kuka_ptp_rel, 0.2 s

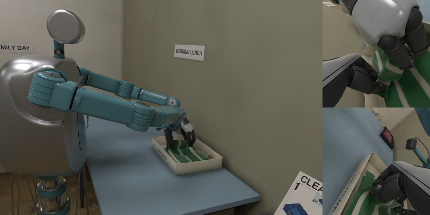R joints 78 2 -89 53 99 -46 -51, 548 84 64, 15 2 -99, 1 100 3, 0, tips 13 38 124, 19 51 125, 1 50 127. L joints 76 18 -79 50 90 -44 -52, 656 103 64, 26 9 -96, -34 94 0, 0, tips 15 -36 126, 20 -52 126, 4 -50 125. Torso joints 348. Base. Camera 223 -1057 551, 22 94 -24, 97 -22 5

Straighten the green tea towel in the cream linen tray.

R: PTP_REL {A1 -0.61, A2 -0.97, A3 -0.21, A4 -0.81, A5 -0.43, A6 0.57, A7 0.08}
L: PTP_REL {A1 -0.66, A2 0.86, A3 0.32, A4 0.40, A5 0.30, A6 -0.05, A7 -0.74}
